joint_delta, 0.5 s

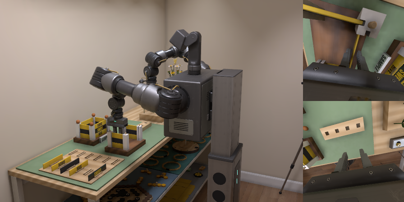R joints 127 46 -123 120 -73 18 -20, 455 -335 190, 0 0 -100, -1 -100 0, 37. L joints 103 -4 -117 88 -62 14 93, 504 -4 61, 0 0 -100, 100 0 0, 21. Torso joints 688. Base. Camera -464 1445 727, 44 -86 -25, -89 -45 -2

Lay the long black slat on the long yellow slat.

R500500500501500500501500 L545525528527474532500500 B500500500
